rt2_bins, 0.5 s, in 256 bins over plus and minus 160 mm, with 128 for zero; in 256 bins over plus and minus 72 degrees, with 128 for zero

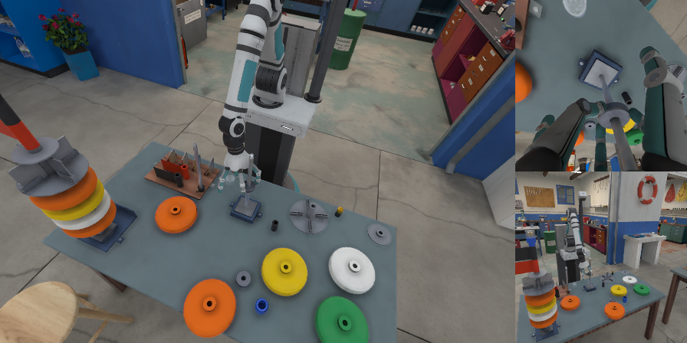R 442 45 173, 8 21 -97, 37 90 23, 54, tips 0 1 142, 89 -29 145, 33 44 146, -29 39 146, -89 -29 145. Base. Camera 1009 274 913, -65 -19 -74, -37 93 8

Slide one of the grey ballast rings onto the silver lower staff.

0 128 128 50 128 128 128 193 128 128 128 128 128 128 128 128 128 128 128 128 128 128 128 128 128 128
